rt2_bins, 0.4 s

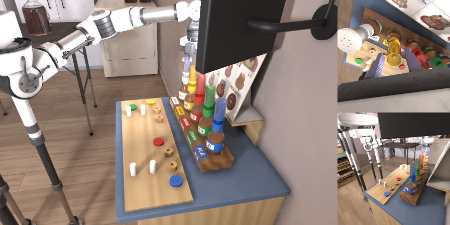R 800 207 234, 0 0 -100, 77 -64 0, 47. Base. Camera 674 -652 606, 3 83 -56, 100 -3 1

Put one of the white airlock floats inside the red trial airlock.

0 115 129 162 128 128 128 164 128 128 128
